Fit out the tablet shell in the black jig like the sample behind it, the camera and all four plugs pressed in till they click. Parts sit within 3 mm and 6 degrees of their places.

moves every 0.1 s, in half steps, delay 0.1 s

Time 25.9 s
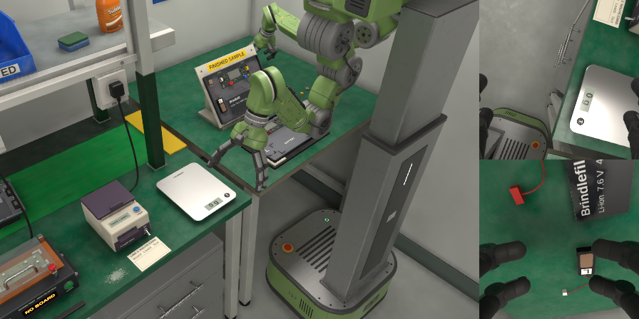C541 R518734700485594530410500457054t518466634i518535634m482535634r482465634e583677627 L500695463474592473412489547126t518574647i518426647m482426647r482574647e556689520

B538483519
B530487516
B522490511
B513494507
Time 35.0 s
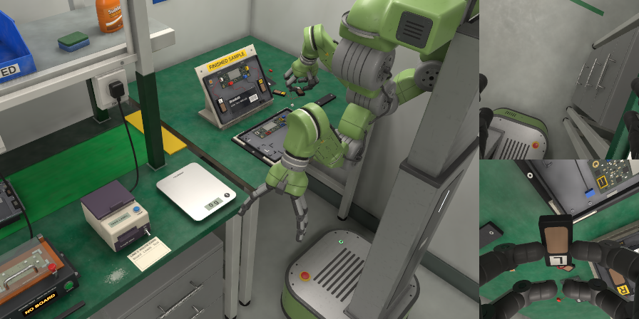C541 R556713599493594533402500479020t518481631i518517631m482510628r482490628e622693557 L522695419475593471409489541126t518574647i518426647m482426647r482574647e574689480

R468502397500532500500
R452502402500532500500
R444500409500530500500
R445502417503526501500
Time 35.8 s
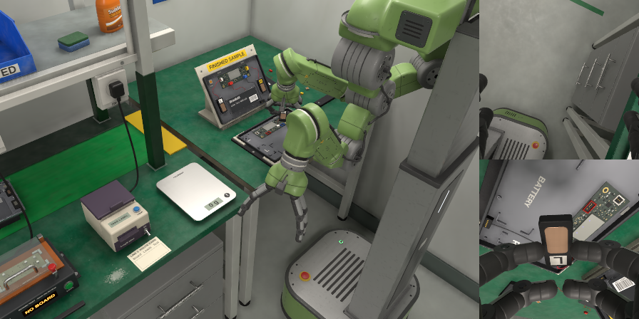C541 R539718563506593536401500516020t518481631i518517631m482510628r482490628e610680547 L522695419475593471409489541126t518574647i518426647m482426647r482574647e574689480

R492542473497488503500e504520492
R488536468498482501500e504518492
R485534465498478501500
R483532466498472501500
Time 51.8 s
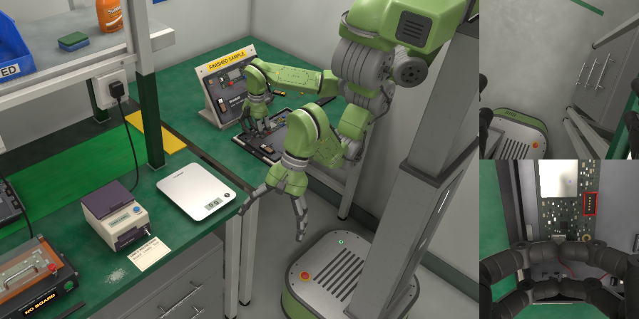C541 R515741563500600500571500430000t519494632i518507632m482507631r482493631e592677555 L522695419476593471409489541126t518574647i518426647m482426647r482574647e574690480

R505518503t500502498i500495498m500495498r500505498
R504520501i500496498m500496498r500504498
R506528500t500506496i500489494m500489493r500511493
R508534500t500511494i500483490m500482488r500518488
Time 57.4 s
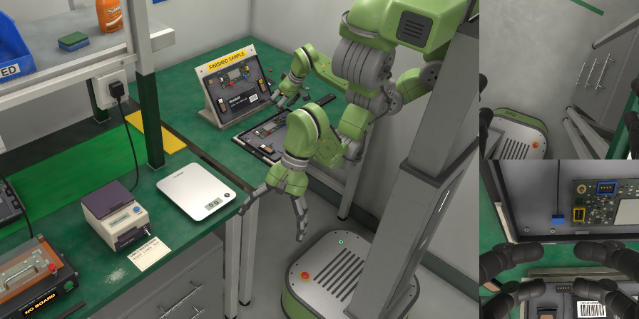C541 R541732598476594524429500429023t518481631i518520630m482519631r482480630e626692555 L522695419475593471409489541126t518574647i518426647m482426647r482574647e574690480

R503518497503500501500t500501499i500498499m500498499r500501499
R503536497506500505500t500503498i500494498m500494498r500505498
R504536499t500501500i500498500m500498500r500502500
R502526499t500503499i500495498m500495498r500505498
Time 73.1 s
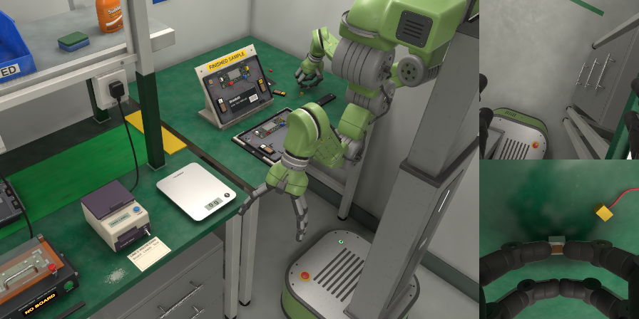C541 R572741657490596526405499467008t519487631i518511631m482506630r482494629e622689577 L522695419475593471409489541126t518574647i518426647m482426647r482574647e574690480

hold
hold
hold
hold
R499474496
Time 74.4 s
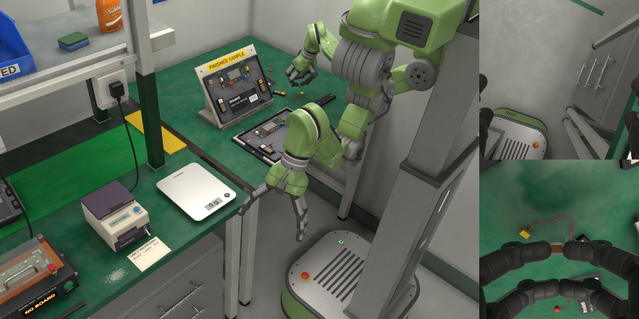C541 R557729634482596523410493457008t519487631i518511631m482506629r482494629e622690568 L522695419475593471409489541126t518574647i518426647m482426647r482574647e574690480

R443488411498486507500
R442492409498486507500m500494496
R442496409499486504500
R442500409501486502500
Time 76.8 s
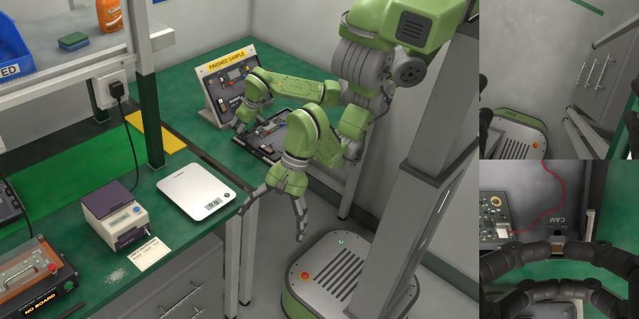C541 R505740563482596522430503428008t519487631i518511631m482506630r482493630e593683549 L522695419476593471409489541126t518574647i518426647m482426647r482574647e574690480

R500508500
R502508499
R504504499
hold
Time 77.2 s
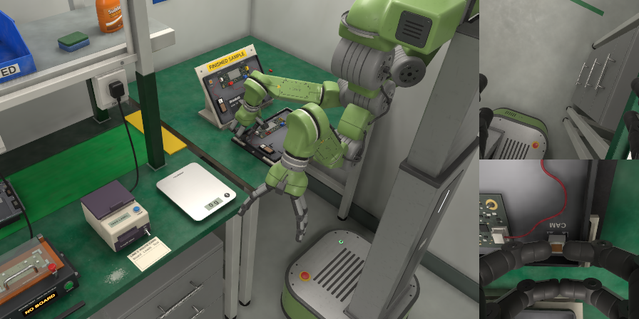C541 R504741563483596522431504428008t519487632i518511631m482506630r482493630e592684549 L522695419475593471409489541126t518574647i518426647m482426647r482574647e574690480

Rt499505497i500494497m500497498r500503498
R503502501502500499500i500493497m500496498r500504498
Rt500506496i500492496m500495497r500505497
Ri500491496m500494497r500506497
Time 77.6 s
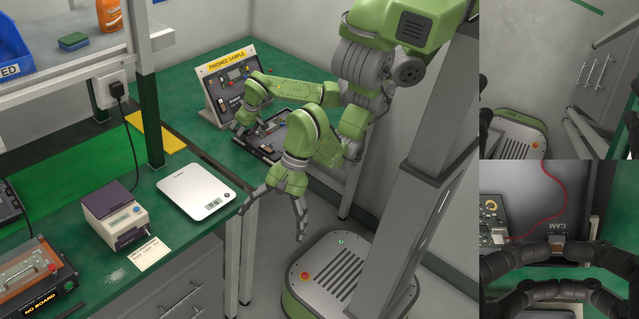C541 R504741563483596523431505428008t518487632i518511630m482506629r482494629e592683549 L522695419475593471409489541126t518574647i518426647m482426647r482574647e574690480

Rt500505497i500493497m500496498r500505498
Rt500502499i500498499m500499499r500501499
Rt500499500i500501500m500501500r500499500
Rt500498500i500502500m500501500r500498500
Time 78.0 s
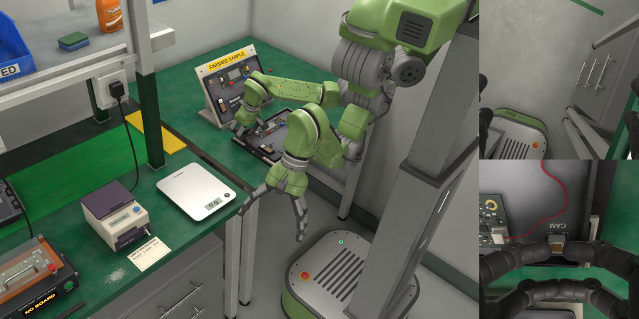C541 R504741563483596523431505428008t518487632i518511630m482506630r482494629e592683549 L522695419475593471409489541126t518574647i518426647m482426647r482574647e574690480

Rt500497500i500503501m500502500r500498500
Rt500497500i500504501m500503500r500497500
Rt500496500i500507501m500507500r500493500
Rt500499499i500508501m500507500
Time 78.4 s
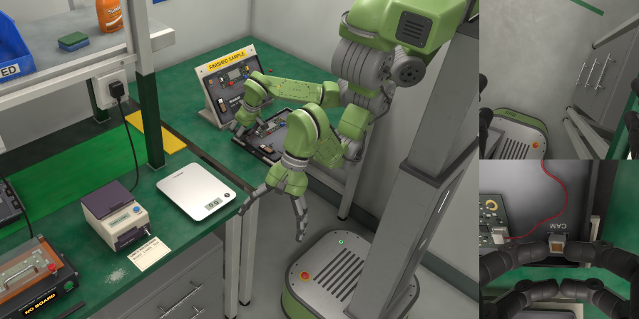C541 R504741563483596523431505428013t518483632i518512629m482509630r482491630e592684549 L522695419475593471409489541126t518574647i518426647m482426647r482574647e574690480

Ri500508502m500506501r500494501
Ri500507502
Rt500501500i500506503
Rt500501500i500506503
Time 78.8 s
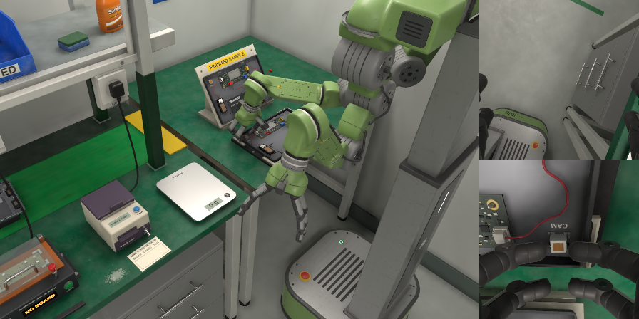C541 R504741563483596523431505428018t518483631i518517629m482516631r482484630e592683549 L522695419475593471409489541126t518574647i518426647m482426647r482574647e574690480

hold
Ri500506504
R502500499500500500500i500506504
R502496499
R501492502499502503500i500506504
R499490504495504506500
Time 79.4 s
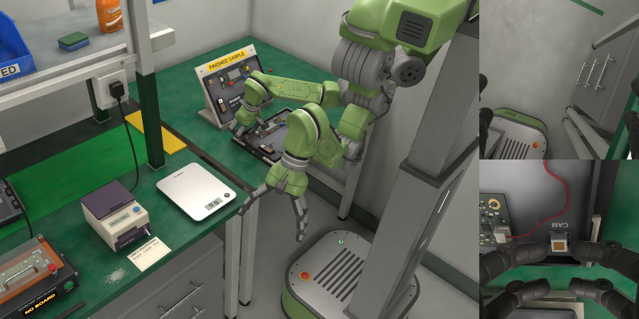C541 R505741563483596522431505428018t518484631i518518630m482516631r482484630e592683549 L522695419475593471409489541126t518574647i518426647m482426647r482574647e574690480

R498492507494504506500
Ri500501500
Ri500496498
Ri500495498
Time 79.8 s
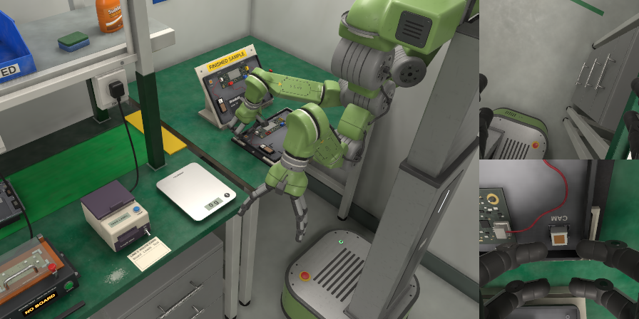C541 R504740564481596520429500429022t518484631i518522633m482516631r482484630e593684550 L522695419476593471409489541126t518574647i518426647m482426647r482574647e574690480

hold
hold
hold
R503498501i500499499
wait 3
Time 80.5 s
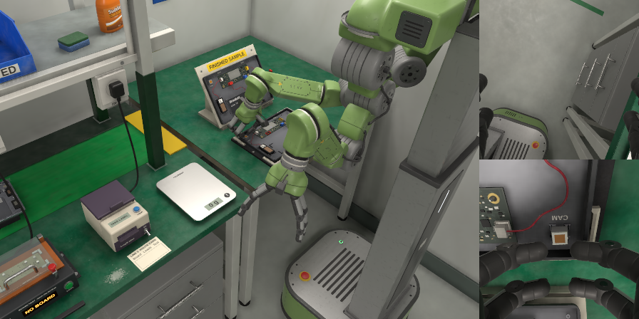C541 R504740564481596520429500429017t518484631i518517630m482516631r482484630e593684550 L522695419476593471409489541126t518574647i518426647m482426647r482574647e574690480

Rt500505500i500495500m500495500r500505500
hold
Ri500495500m500495500r500505500
Rt500503500i500495500m500495500r500505500
Rt500503500i500495500m500495500r500505500
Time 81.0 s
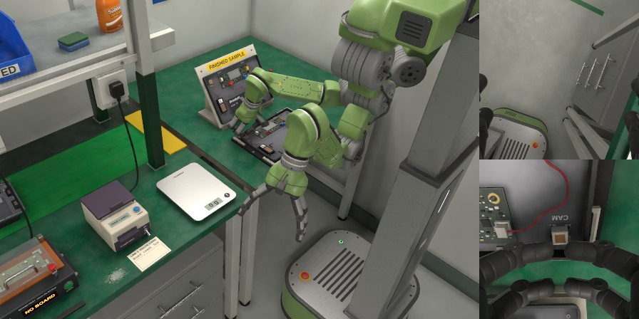C541 R504740564481596520429500429008t518488631i518512630m482511631r482489630e593684550 L522695419476593471409489541126t518574647i518426647m482426647r482574647e574690480

Rt500504500i500495500m500495500r500505500
Rt500504500i500495500m500495500r500505500
Rt500504500i500496500
R504502499t500501499i500498499m500497498r500503498
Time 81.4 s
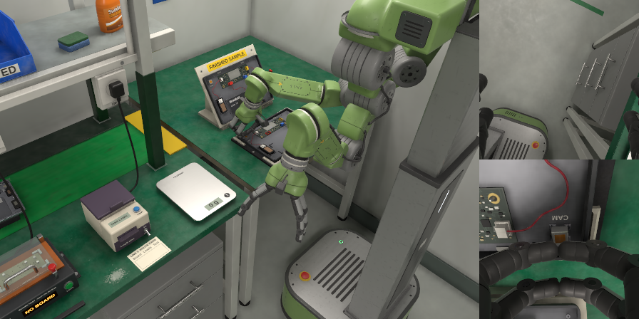C541 R504740564481596520429500429000t518493631i518506631m482506632r482493632e593684550 L522695419476593471409489541126t518574647i518426647m482426647r482574647e574690480

R504508499t500502498i500496498m500495497r500505497
R504516499
R503520501i500496498
R503526501498500501500t500504498i500494497m500492496r500508496
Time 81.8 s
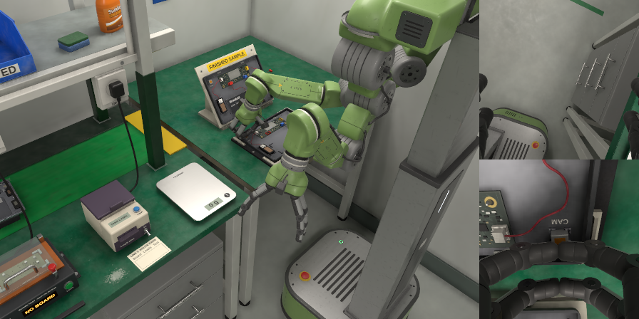C541 R504742564480596520429500429000t518493630i518505630m482506631r482494631e594684550 L522695419475593471409489541126t518574647i518426647m482426647r482574647e574690480

R505532503t500509496i500487493m500485491r500515491
R505534503t500513493i500482488m500479485r500521485
R507534502i500482489
R507522502i500482490
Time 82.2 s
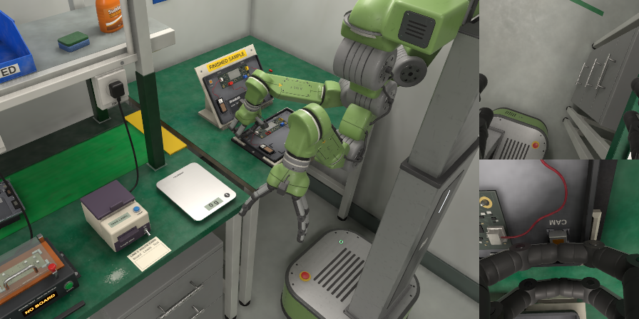C541 R504742564479596518430498429000t518494627i518505627m482505631r482495630e593684551 L523695419475593471409488541126t518574647i518426647m482426647r482574647e574690480

R507502502
R506484500
R506470498
R504466499i500482487
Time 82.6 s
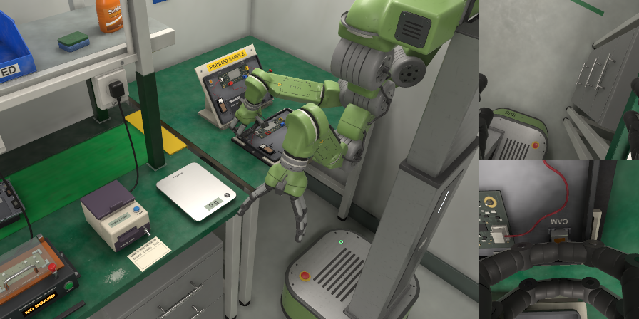C541 R504739564480596519429499429000t518495629i518504629m482505631r482495630e593684550 L522695419476593471409489541126t518574647i518426647m482426647r482574647e574690480

R506482498
hold
hold
hold
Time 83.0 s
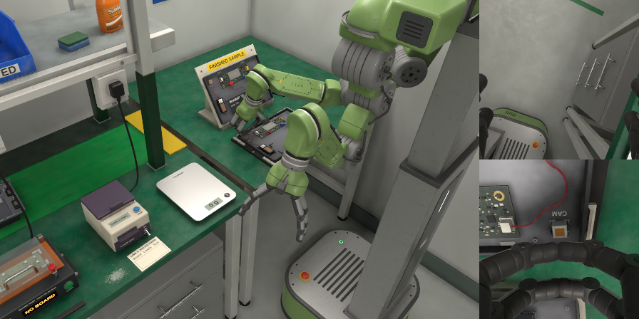C541 R504737564480596519429499429000t518495629i518504629m482505631r482495630e594684550 L522695419475593471409489541126t518574647i518426647m482426647r482574647e574690480

hold
R508478506502494499500t500508495i500487492m500485490r500514490
R516460512504486499500t500503498i500493496m500492494r500508495
R528468523506468498500t500499500i500500499m500498498r500502498
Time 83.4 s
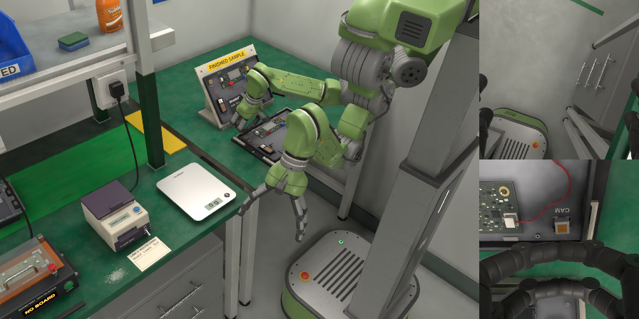C541 R505733565480596519433501426000t518494630i518505630m482505631r482495630e595684551 L522695419476593471409489541126t518574647i518426647m482426647r482574647e574690480

R541486531507452496500i500500499m500498498r500501498
R547494538508444493500t500500499m500498498
R547494538511444495500
R547496536511444495500
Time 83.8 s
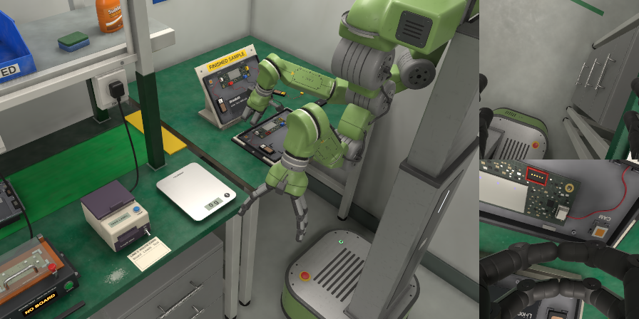C541 R513731571476596517461507408000t518492630i518506630m482506630r482493630e602686553 L522695419476593471409489541126t518574647i518426647m482426647r482574647e574690480

R547496538513444494500r500502499
R547494538513444496500
R547496538513444496500
R547496538511442496500
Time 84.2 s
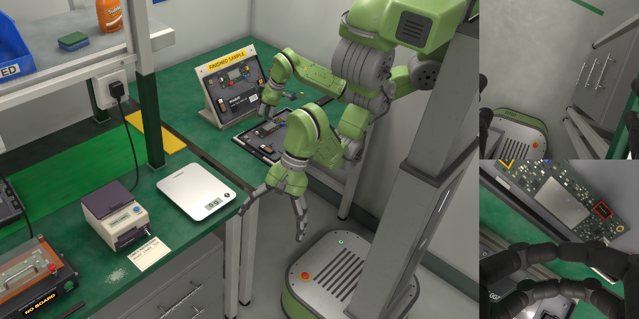C541 R524730580472595515507517402000t518492630i518506629m482506630r482493630e614689555 L522695419476593471409489541126t518574647i518426647m482426647r482574647e574690480

R547496538510442497500
R547496536507444496500t500501500
R545498536505444496500
R545500536503444497500i500498500
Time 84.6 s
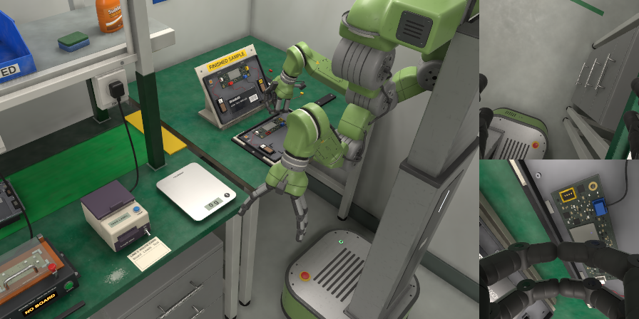C541 R533730588470595507547521414000t518492630i518506629m482506630r482493630e622690557 L522695419475593471409489541126t518574647i518426647m482426647r482574647e574690480

R545500536499444498500
R543500537496444499500t500502499i500498499
R543500537494444500500m500498499
R540502536490446501500i500498499
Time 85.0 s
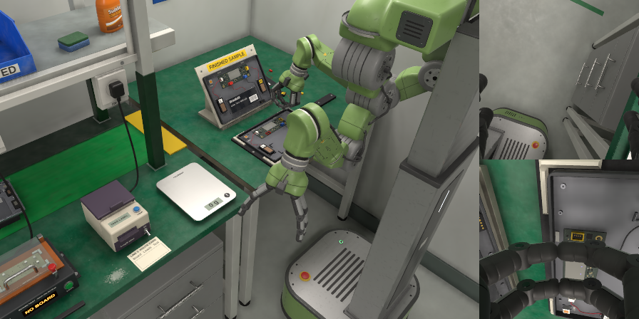C541 R543730595470595492577519439000t518493630i518506630m482506630r482493630e624688560 L522695419475593471409489541126t518574647i518426647m482426647r482574647e574690480

R540502536489446504500
R540502536489446505500
R540502536488446508500
R540500536487448512500
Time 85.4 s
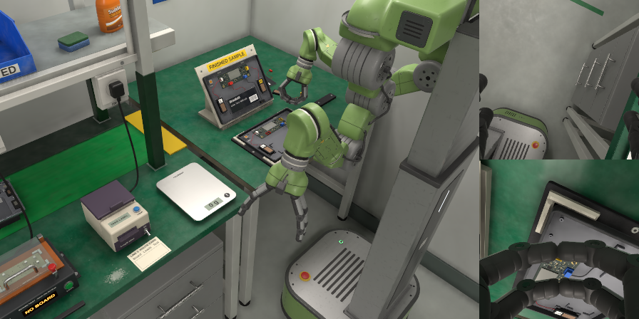C541 R551730602473592472594519472000t518493630i518506630m482506630r482493630e623685567 L522695419475593471409489541126t518574647i518426647m482426647r482574647e574690480

R540502536488448514500
R542504533486448517500
R540502534487450519500
R537502530489458518500
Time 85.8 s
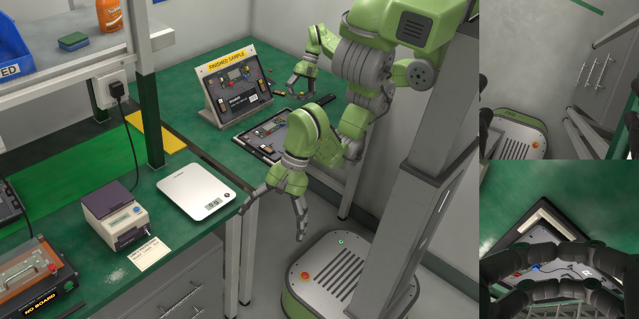C541 R559731609476585453595529505000t518493630i518506630m482506630r482493630e621679577 L522695419475593471409489541126t518574647i518426647m482426647r482574647e574690480

R529502525490466516500r500501499
R519500515493476513500
R513500508496486508500
Rr500502499
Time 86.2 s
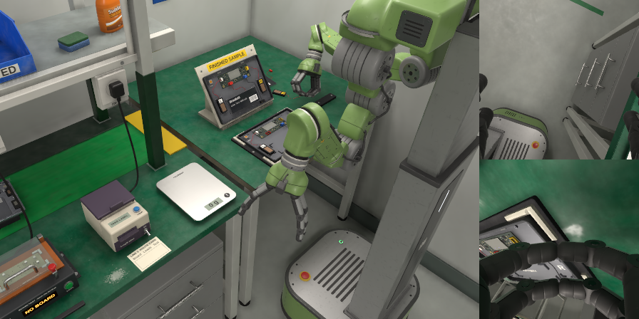C541 R564731613478580445590539520000t518493630i518506630m482506630r482493630e619676583 L522695419475593471409489541126t518574647i518426647m482426647r482574647e574690480

hold
hold
hold
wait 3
B503498500
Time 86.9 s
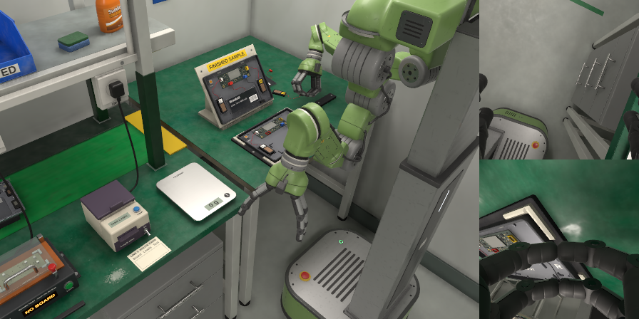C541 R564731613478580444590539521000t518493630i518506630m482506630r482493630e619675583 L522695419475593471409489541126t518574647i518426647m482426647r482574647e574690480

B513494499
R500500500 B527487498
B540482497
Rr500503499 B547478496
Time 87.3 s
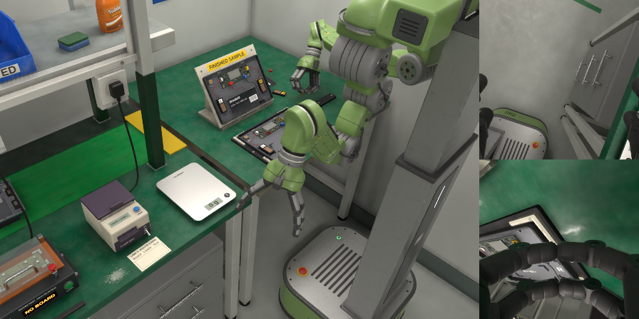C541 R561730622478580445590539521000t518493630i518506630m482506630r482493630e616675594 L519695428475593472410488541126t518574647i518426647m482426647r482574647e570690491

B548477496
Ri500497499 B543479496
B534484497
B520491498
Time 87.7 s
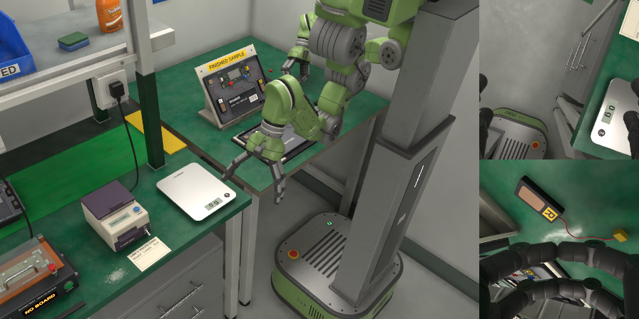C541 R555732645478580444590539519000t518493630i518505630m482506630r482493630e610675613 L510695452475592471410489542126t518574647i518426647m482426647r482574647e562690510

hold
Ri500498499
hold
hold
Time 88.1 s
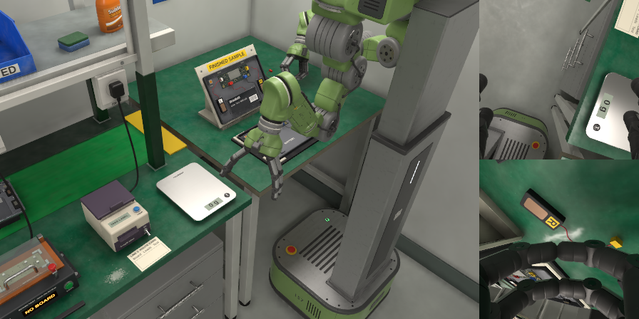C541 R555731644477580445590539520000t518493630i518505630m482506630r482493630e610675614 L510695451475593472410488542126t518574647i518426647m482426647r482574647e562690512

hold
Rr500502499
hold
hold
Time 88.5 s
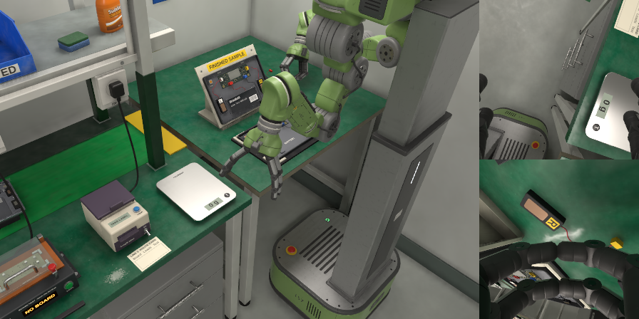C541 R554731645477580444590539519000t518493630i518505630m482506630r482493630e609675614 L509695452475593471410489542126t518574647i518426647m482426647r482574647e562690512

hold
hold
R490506480
R477512459
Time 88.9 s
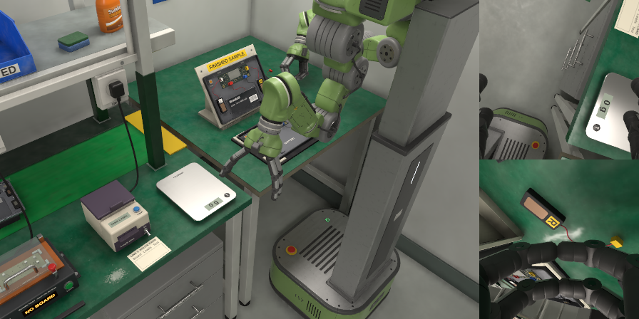C541 R554732644477580445590539519000t518493630i518505630m482506630r482493630e609676614 L509695452475593472410489542126t518574647i518426647m482426647r482574647e562690512

R466518437500498500500
R461520428
R469522441
R479522460
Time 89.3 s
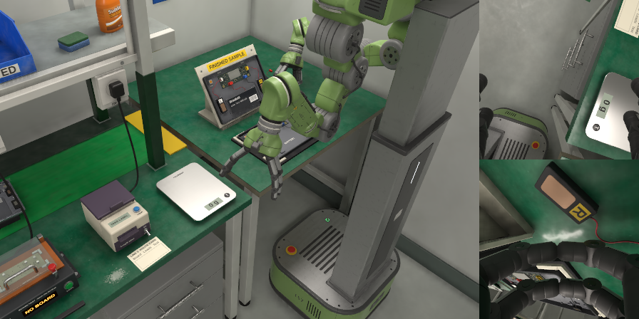C541 R546736631478580445590539520000t518493630i518505630m482506630r482493630e609681606 L509695452475593472410489542126t518574647i518426647m482426647r482574647e562690512

R492524482
R499528496
R501528504
R503524510
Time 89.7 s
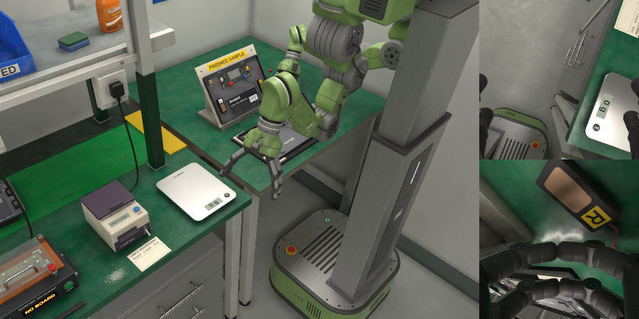C541 R545742629478580444590539520000t518493630i518505630m482506630r482493630e609684605 L509695452475593472410489542126t518574647i518426647m482426647r482574647e562690512

R503514522
R502504533
R504502539t500503498i500496497m500494497r500506497
R504500539t500509494i500489492m500487491r500513491
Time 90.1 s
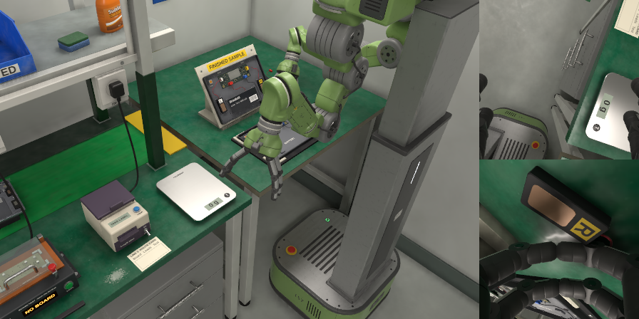C541 R545744634478580444590539520000t518493630i518505629m482506630r482493630e606682610 L509695452475593472410489542126t518574647i518426647m482426647r482574647e562690512

R504490532t500513491i500483487m500481486r500519486
R503478522i500483488m500481486
R500464506r500519488
R501460496t500511493i500482488m500481487
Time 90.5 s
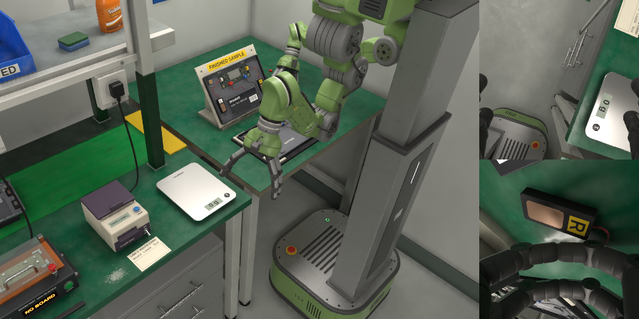C541 R545740640478580444590539520000t518494629i518505629m482505629r482495629e605680613 L509695452475593472410489542126t518574647i518426647m482426647r482574647e562690512

R502472493
Rt500508495i500487492m500486491r500514491
Rt500503498i500494496m500492495r500507496
Rt500499500i500500499m500498499r500501499
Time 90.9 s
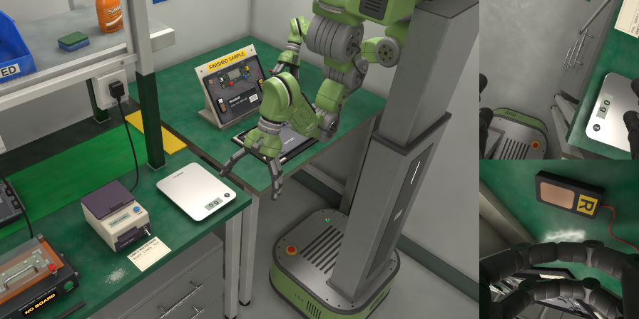C541 R545736639478580444590539520000t518494629i518505629m482505630r482495630e606679613 L509695452475593472410489542126t518574647i518426647m482426647r482574647e562690512

Rt500499500i500500499m500499499
Rr500501499
R502490499503498501500t500498500i500501500m500501499r500499499
R501478502509492503500t500491501i500510502m500509501r500490501
